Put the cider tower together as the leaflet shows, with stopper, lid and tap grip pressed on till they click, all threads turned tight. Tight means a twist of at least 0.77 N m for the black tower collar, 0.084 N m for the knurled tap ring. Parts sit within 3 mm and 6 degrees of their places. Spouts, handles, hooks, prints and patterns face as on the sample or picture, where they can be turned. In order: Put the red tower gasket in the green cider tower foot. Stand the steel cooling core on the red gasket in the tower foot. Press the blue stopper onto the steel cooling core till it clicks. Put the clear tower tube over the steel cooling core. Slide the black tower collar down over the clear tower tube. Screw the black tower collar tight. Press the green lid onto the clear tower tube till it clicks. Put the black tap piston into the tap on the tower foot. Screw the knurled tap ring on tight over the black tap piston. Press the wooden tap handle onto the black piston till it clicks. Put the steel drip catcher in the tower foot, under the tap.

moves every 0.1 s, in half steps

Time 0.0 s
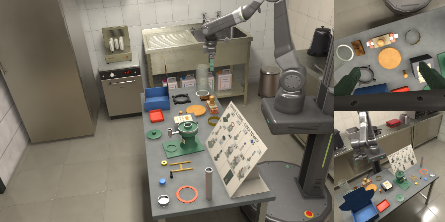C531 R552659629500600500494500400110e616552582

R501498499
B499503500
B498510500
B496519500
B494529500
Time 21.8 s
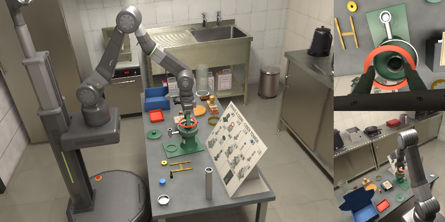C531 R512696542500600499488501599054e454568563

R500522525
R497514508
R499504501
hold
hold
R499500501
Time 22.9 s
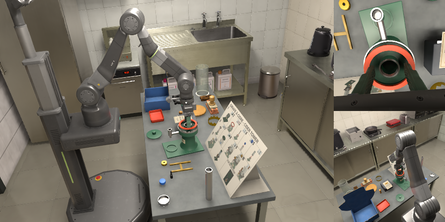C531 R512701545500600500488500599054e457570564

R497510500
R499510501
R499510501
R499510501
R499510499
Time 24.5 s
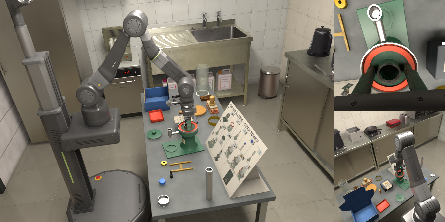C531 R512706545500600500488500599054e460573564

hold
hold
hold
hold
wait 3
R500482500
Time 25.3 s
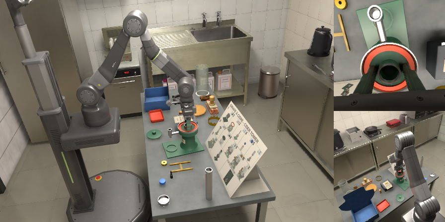C531 R512706545500600500488500599050e460573564

R499464499
R500452489
R505450476
R512450449
R519452422
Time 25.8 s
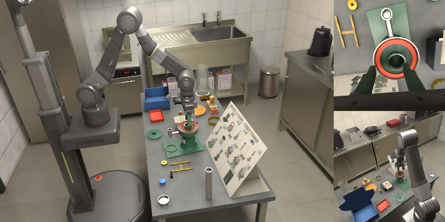C531 R513694539500600500488500599050e454568561

R524456401
R527460387
R527468382
R527476379
R523486377499500499500
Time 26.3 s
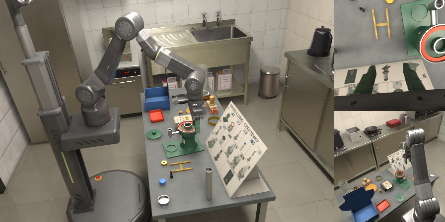C531 R520685512499600500488500599050e456572547

R519494376
R513498376
R510500376
R510504376
R509506380
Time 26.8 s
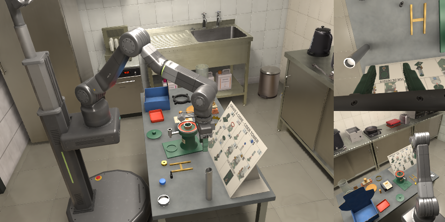C531 R526685475500600500488500599050e462585528

R507510395
R504514415
R502520445
R502520470
R499512490
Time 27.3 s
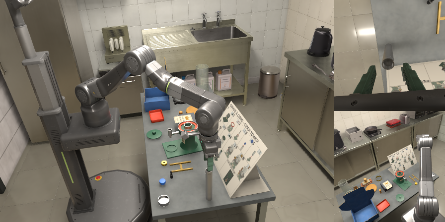C531 R528690454500600500488500599050e466599516

R499502499
hold
hold
R500506503
R500516503501500499500
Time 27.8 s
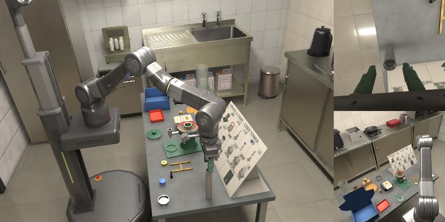C531 R528691454500600500488500599050e466599516

R500528503
R499536501
R499538501
R499536501
R499528501
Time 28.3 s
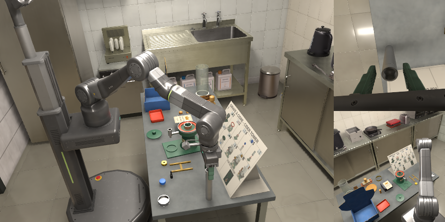C531 R528701454500600501488500599050e468604514

R499518501
R497508503
hold
hold
R499496501500500500460
R499498501500500500460
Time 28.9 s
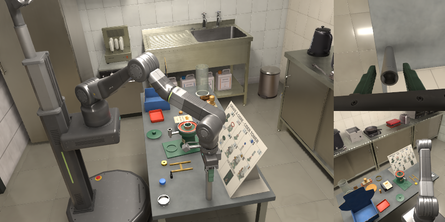C531 R528703454500600500488500599050e469605514

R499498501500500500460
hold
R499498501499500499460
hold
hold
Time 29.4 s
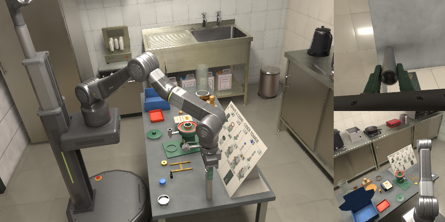C531 R528703454501600500488500599027e469605514

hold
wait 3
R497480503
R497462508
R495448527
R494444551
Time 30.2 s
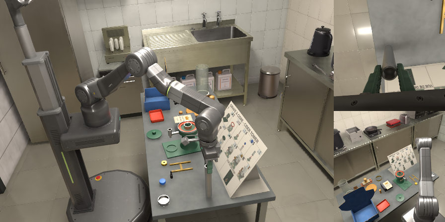C531 R528697457501600500488500599028e467600516

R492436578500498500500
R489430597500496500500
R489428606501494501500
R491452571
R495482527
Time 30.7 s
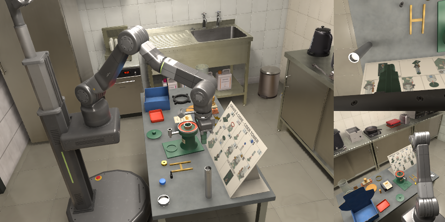C531 R526680479501600500485500599000e460582531

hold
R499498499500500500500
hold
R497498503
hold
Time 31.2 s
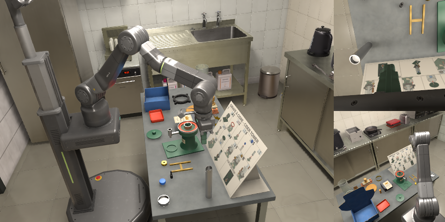C531 R526681479500600500485500599000e460582531

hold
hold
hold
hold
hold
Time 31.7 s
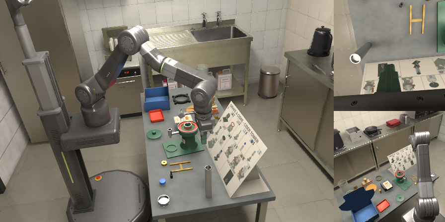C531 R526681479500600500485500599000e460582531

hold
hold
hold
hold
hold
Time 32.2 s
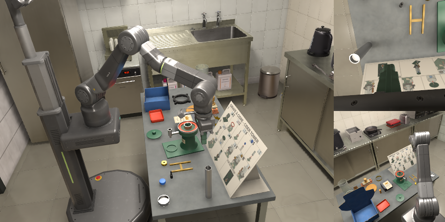C531 R526681479500600500485500599000e460582531

hold
hold
hold
R499500484500500500540
R502502465500500500540
R504508441500502500540
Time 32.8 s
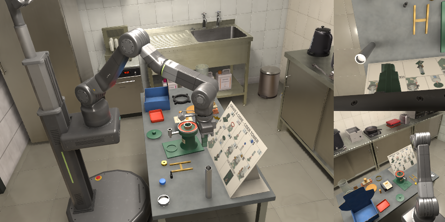C531 R526681474500600500485500599000e461584529

R507512427500504500540
R505522425500504500540
R504528435500504500529
R499532459
R497528483
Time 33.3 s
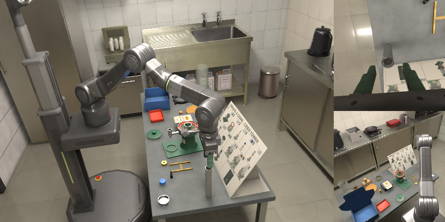C531 R528689457500600501488499599050e465596518

R499516496
hold
hold
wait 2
R499506501497500500500
R499516501
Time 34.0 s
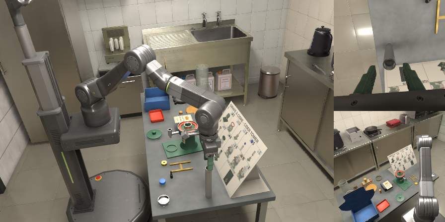C531 R528691457500600500488500599050e466598517

R499528501
R497536500
R497540503
R497536503
R499526501
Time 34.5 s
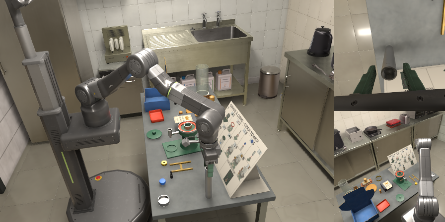C531 R528700457500600500488500599050e468602516

R497518500
hold
R499500501
R499498501500500500460
R499498501500500500460
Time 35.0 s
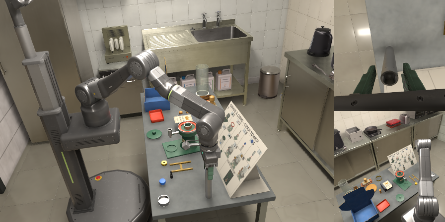C531 R528703457500600500488500599050e469603516

R499496501500500500460
hold
R497498503499500499469
hold
R499498501
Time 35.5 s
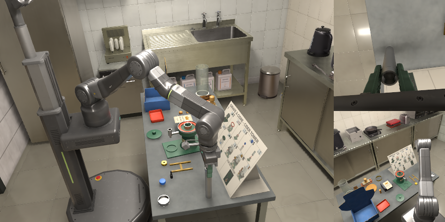C531 R528703457500600499488501599027e468603516

hold
hold
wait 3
R497482503
R497464508
R495448527
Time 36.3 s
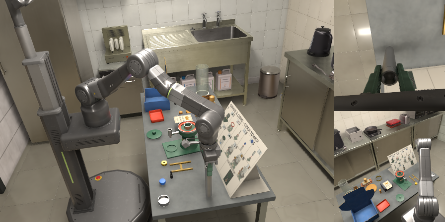C531 R528700457500600499488501599027e468601517

R492442549501498501500
R491434573
R489430592500496500500
R486426603500494500500
R484426607500492500500
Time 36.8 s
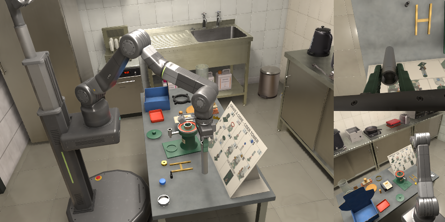C531 R525683478500600499485501599027e461583530

R484430607501492499500
R483432609503492500500
R480436611501492501500
R477442614500490500500
R473448616500490500500
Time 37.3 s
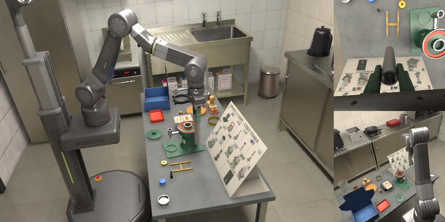C531 R521665507500600499477501597027e448566548

R472456617501492501500
R471470620501494501500
R473484618500494500500
R476502604
R480518583
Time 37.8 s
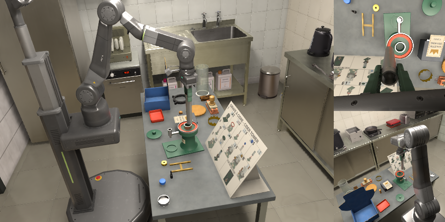C531 R513659538500600499471501596027e435557563

R487528552
R493528524
R497518508
hold
hold
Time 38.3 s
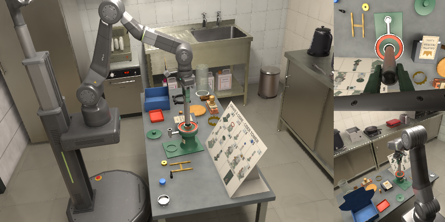C531 R512665545500600500471500596027e436557565

hold
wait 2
R497502500
R497508500
R497510500
R497510500
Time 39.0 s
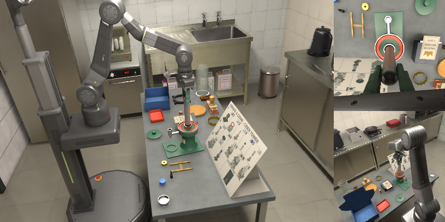C531 R512667545500600500472500596027e437558565

R497510500
R499510501
R499508501
R497508500
R497510500
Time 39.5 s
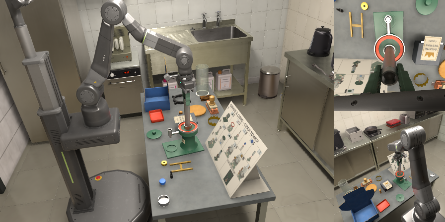C531 R512670545500600499471500596027e438558565

R497510500
R499508501
R499508501
R499510501
R497510500
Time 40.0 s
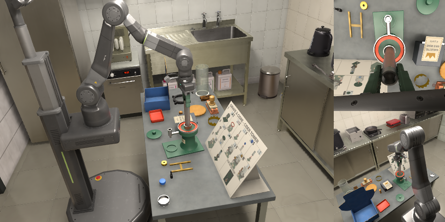C531 R512672545500600499471501596027e440559565

R497514500
R500498500
hold
R497500500
hold
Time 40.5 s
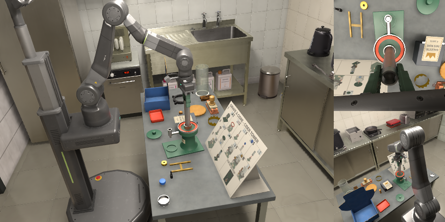C531 R512672545500600499471501596027e440559565

hold
hold
R499500501500500500517
R497500500
hold
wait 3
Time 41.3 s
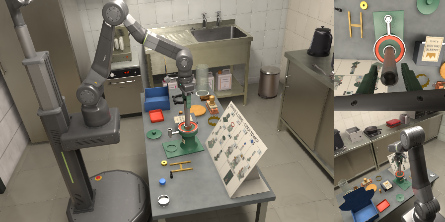C531 R512672545500600499471501596044e440559565

hold
hold
hold
hold
hold
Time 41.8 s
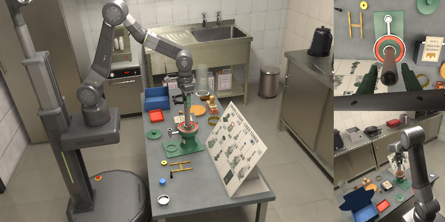C531 R512672545500600499471501596044e440559565

hold
R499480501
R499460501501498501500
R496446499
R490446493
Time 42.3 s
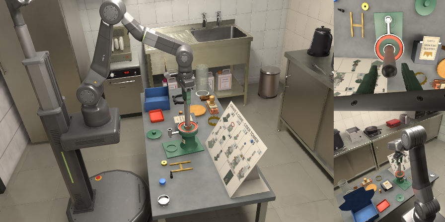C531 R512665545499600500471500596044e436557565

R479458476
R464478454500502500500
R450508431500504500500
R443534419
R445560414500504500500
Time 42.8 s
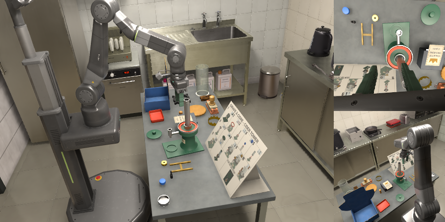C531 R502663531500600500472500596044e430555560

R450578417500508500500
R456588417499508499500
R459590420499508499500
R460592422499510501500
R463592422499510501500
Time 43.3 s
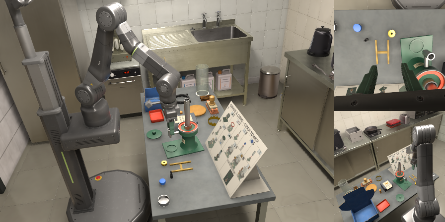C531 R490687508500600501480499598044e440561547

R463594422499508499500
R464594423499508499500
R466594425
R467592426497506500500
R470584437
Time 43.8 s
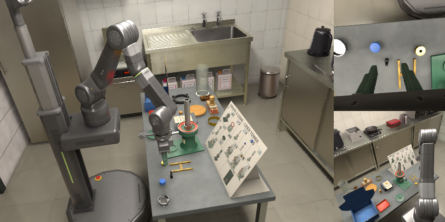C531 R481713487500600501486499599044e451576526

R477574450
R483556469500502500500
R490538484
R496516496
hold
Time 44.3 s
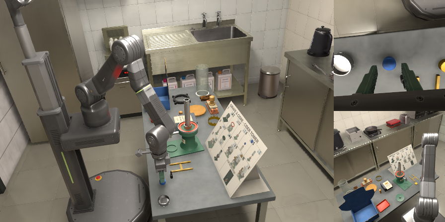C531 R478727479500600501488499599044e456587516

R499498501
R499498501
R499500501
R499506501
R499514501499500499500
R499522501
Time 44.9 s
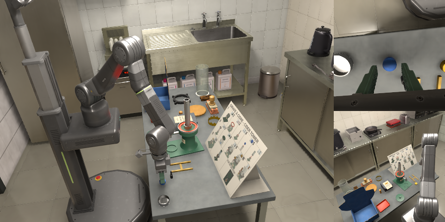C531 R478729479500600500488500599044e456588516

R499528501
R499524501
R499516501
hold
hold
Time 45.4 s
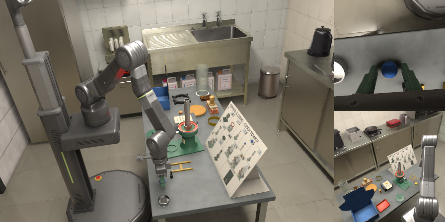C531 R478734479500600500488500599044e459592514

R499498501500500500460
R499498501500500500460
R499498501499500499460
hold
R499498501500500500462
hold
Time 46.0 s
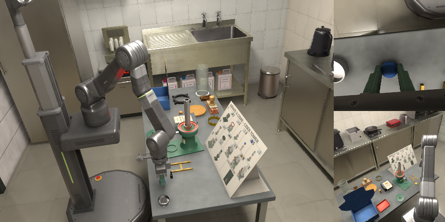C531 R478734479501600499488501599028e459592514

hold
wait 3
R499482501
R501462504
R507442513
R514426526
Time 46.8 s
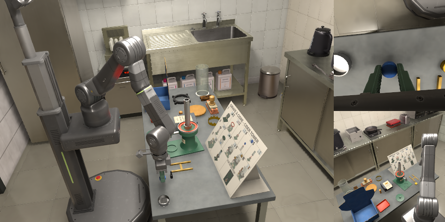C531 R479727480500600500488500599028e456586517

R524408539
R530398546
R532394550
R532394553
R532394553
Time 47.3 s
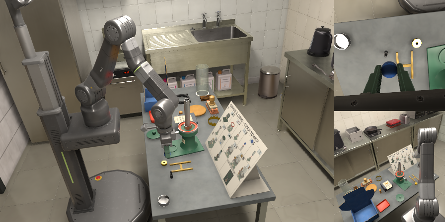C531 R487700492500600499488501599028e446569534

R532396553
R533398557
R533400563
R534408573
R539418580
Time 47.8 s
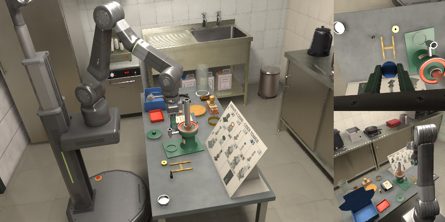C531 R496673508500600499488501599028e435558550

R541432591
R542442598
R541454600
R540464598
R534478587
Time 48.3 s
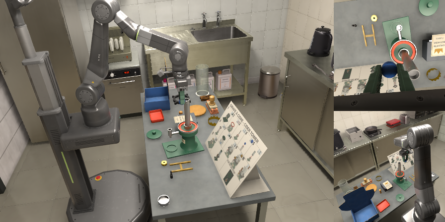C531 R506659531500600499488501599028e431555562

R529488570
R518502544
R507512524
R501510510
hold
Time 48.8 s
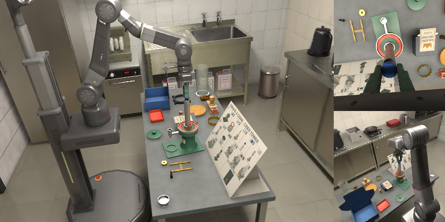C531 R512659545500600500488500599028e433556565

hold
hold
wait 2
R497504500
R499508501
R499510501
